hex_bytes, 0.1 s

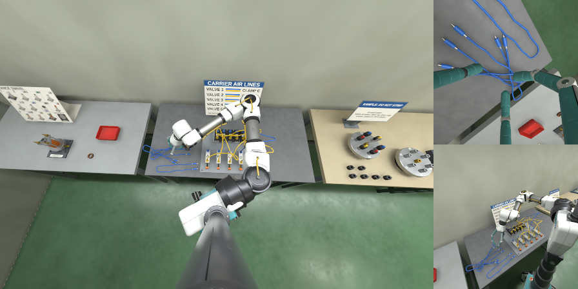R -292 929 324, -40 91 -5, -87 -40 -29, 45, tips 0 -47 199, 17 10 200, -17 10 199. Base. Head -28 69. Camera 1137, 0 93 36, 100 0 0

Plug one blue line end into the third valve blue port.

88577B7D38E081E88FBE5800800800800800800800800800800800800800800
